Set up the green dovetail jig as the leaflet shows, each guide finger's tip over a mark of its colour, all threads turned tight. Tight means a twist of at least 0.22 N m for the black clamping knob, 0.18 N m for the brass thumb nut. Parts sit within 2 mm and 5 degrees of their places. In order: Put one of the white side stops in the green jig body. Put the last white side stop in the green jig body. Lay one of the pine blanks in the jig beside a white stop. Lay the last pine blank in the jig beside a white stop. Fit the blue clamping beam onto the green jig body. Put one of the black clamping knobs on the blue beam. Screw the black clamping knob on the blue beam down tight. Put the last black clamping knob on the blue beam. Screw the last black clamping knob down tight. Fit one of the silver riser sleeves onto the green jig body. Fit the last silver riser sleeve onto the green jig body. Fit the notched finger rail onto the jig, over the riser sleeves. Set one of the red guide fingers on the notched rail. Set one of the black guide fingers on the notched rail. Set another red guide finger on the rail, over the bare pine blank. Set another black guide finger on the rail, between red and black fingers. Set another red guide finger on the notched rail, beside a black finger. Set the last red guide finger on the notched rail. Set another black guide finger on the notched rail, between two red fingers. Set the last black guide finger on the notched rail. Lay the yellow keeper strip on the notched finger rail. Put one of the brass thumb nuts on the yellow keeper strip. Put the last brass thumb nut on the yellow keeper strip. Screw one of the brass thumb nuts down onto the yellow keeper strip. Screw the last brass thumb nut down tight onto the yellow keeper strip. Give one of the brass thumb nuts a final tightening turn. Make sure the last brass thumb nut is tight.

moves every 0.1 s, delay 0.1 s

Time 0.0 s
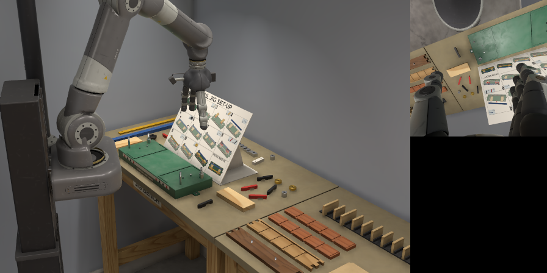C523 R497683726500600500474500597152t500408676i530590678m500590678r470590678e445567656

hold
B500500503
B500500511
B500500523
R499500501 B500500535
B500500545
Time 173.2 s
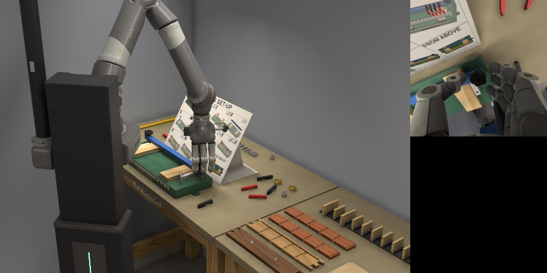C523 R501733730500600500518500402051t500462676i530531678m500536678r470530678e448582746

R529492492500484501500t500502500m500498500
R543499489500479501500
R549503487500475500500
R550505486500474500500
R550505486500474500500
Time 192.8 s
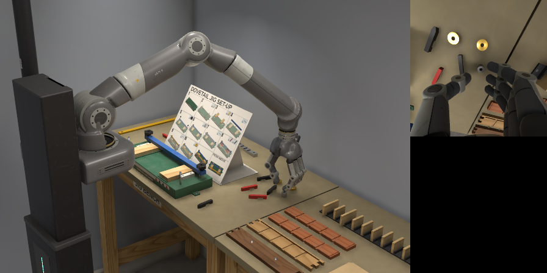C523 R576743713499600500579501439032t500471676i530526678m500527678r470526678e493619710

R502508500
R500503500500500499500
hold
hold
R500506501
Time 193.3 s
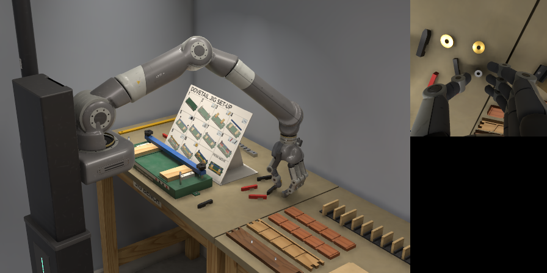C523 R577746713500600500578500438032t500471676i530526678m500527678r470526678e495622710

R499512501
R499512500
R500509499
R500507499
R500506500
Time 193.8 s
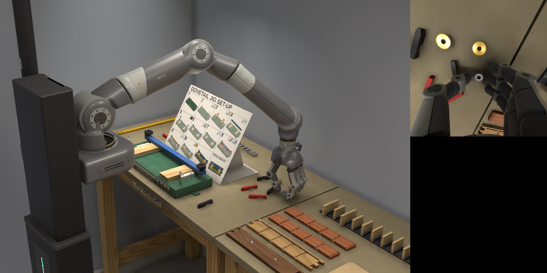C523 R577751713500600500578500438032t500471676i530526678m500527678r470526678e496625710

hold
hold
hold
hold
Rt500504500i500496500m500496500r500496500
Rt500505500m500495500r500495500
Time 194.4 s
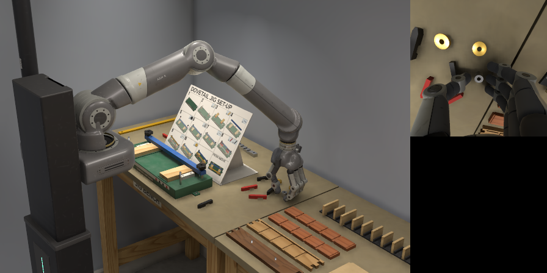C523 R577752713500600500578500438032t500471676i530526678m500527678r470526678e496626710

Rt500505500i500496500m500495500
Rt500505500i500496500m500495500r500495500
Rt500505500i500496500m500495500r500495500
Rt500504500i500496500m500496500
Rt500504498i500498499m500498499r500498499
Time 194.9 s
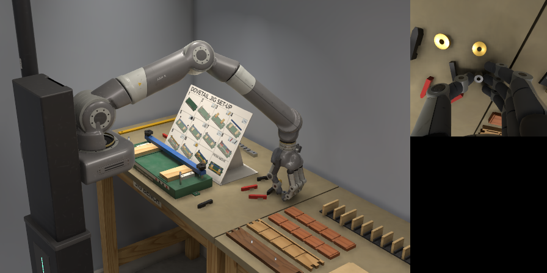C523 R577752713500600500578500438018t500478676i530520678m500520678r470519678e496626710

Rt500512495i500495498m500494497r500495498
Rt500518492i500493497m500490496r500492497
R500497500t500514494r500494498
R500494500t500512496i500496499m500486496r500496499
R500491500t500508497m500484495
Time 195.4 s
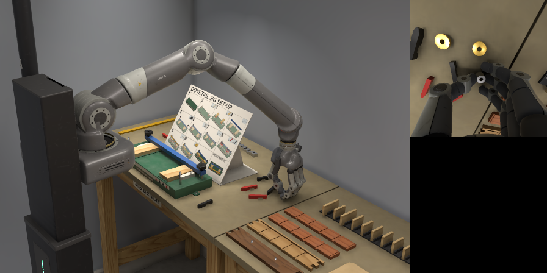C523 R577751713500600500578500438014t500485673i530512675m500523679r470511675e496626710

R499491499t500507498
R500492500t500506498i500500501m500487496r500501500
R500492500t500504499i500501501m500488497r500502501
R500494500t500503499i500502501m500489497
R499496500t500502500i500503501m500490497r500503501
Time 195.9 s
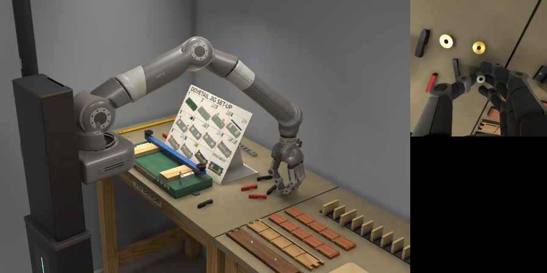C523 R577747713500600500578500438015t500484674i530512676m500522679r470511676e495623710

Rt500501500i500503501m500491497r500503501
Rt500501500i500503501
Rt500501500m500493498r500502501
Rt500501500i500502501r500502501
R499499500
